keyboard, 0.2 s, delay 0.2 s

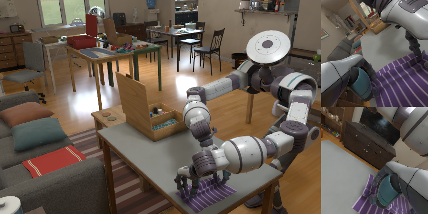R 260 871 1139, 0 100 0, 59 0 -81, 28, tips 21 34 153, 30 82 155, 6 82 154. L 102 870 1041, -1 100 0, 58 0 -81, 27, tips 21 -34 153, 30 -81 154, 6 -82 154. Base. Camera 915, -1 40 92, 100 3 0

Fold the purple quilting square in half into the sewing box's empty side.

R> d1 f1 s2 z8 thumb 0 -1 0 index 0 1 0 middle 0 1 0 L> d1 s1 z7 thumb 0 1 0 index 0 -2 0 middle 0 -1 0
